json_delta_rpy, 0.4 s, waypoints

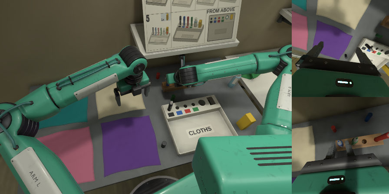R 604 -252 902, 60 -10 -79, -17 -98 -1, 32. L 500 10 1008, 0 0 -100, 0 -100 0, 110. Base. Camera 130 166 1601, 49 -29 -82, -43 -90 6

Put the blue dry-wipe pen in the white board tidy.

{"right": {"position": {"x": 18.7, "y": -2.5, "z": -25.4}, "rotation": {"roll": -0.2, "pitch": 0.0, "yaw": 0.0}}, "left": {"position": {"x": 0.4, "y": -0.3, "z": -0.1}, "rotation": {"roll": -0.1, "pitch": 0.0, "yaw": 0.0}}}
